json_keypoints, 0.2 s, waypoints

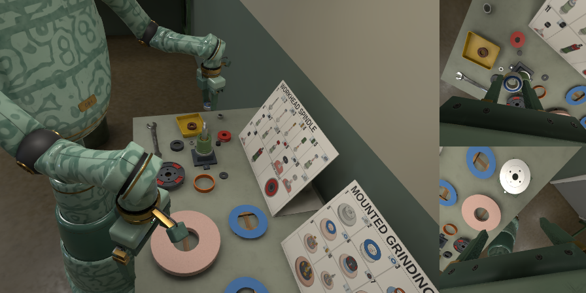R 469 -238 279, 0 0 -100, 0 -100 0, 110. L 327 369 208, -1 1 -100, 86 -51 -1, 41. Base. Camera 684 -469 811, -25 70 -67, 92 39 6
{"right": {"points": [468.7, -238.4, 398.6, 468.7, -173.5, 278.6, 468.7, -303.5, 278.7]}, "left": {"points": [328.4, 367.4, 327.7, 353.4, 353.1, 207.4, 301.5, 384.2, 208.1]}, "base": [0.0, 0.0, 0.000]}

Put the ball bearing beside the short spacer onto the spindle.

{"right": {"points": [468.6, -238.6, 398.4, 468.6, -173.5, 278.4, 468.6, -303.5, 278.4]}, "left": {"points": [338.6, 318.1, 329.3, 359.6, 305.8, 209.1, 316.2, 331.9, 209.6]}}
